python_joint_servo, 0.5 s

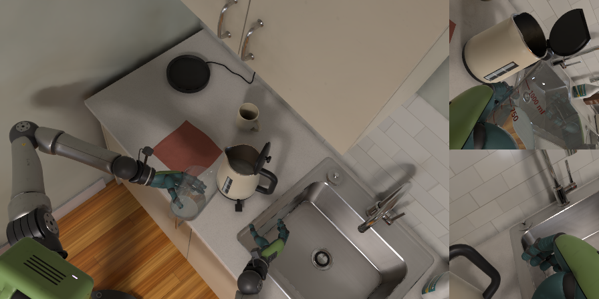R joints 61 27 -67 86 30 -31 109, 695 31 136, 24 87 -43, 97 -26 0, 80, tips 15 -1 124, 21 94 126, 4 94 126, -13 95 121, -28 96 107. L joints 17 76 -24 132 55 -27 134, 493 191 215, 34 -94 -8, -81 -33 48, 96, tips 14 10 123, 20 -115 118, 4 -111 123, -13 -110 120, -28 -106 101. Camera 246 -233 1530, 28 36 -89, 90 -42 11
right.servo_j([1.060, 0.473, -1.174, 1.508, 0.531, -0.546, 1.910])
right.gripper.move(0.080)
right.move_thumb(0.015, -0.001, 0.124)
right.move_index(0.021, 0.094, 0.126)
right.move_middle(0.004, 0.094, 0.126)
right.move_ring(-0.013, 0.095, 0.121)
right.move_little(-0.028, 0.096, 0.107)
left.servo_j([0.305, 1.329, -0.417, 2.304, 0.958, -0.478, 2.339])
left.gripper.move(0.096)
left.move_thumb(0.014, 0.010, 0.123)
left.move_index(0.020, -0.115, 0.118)
left.move_middle(0.004, -0.111, 0.123)
left.move_ring(-0.013, -0.110, 0.120)
left.move_little(-0.028, -0.106, 0.101)

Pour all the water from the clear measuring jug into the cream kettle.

right.move_index(0.021, 0.095, 0.126)
right.move_little(-0.028, 0.095, 0.107)
left.servo_j([0.609, 1.238, -0.495, 2.105, 1.469, -0.743, 2.127])
left.gripper.move(0.093)
left.move_thumb(0.014, -0.016, 0.125)
left.move_index(0.021, -0.095, 0.124)
left.move_middle(0.005, -0.095, 0.125)
left.move_ring(-0.011, -0.093, 0.125)
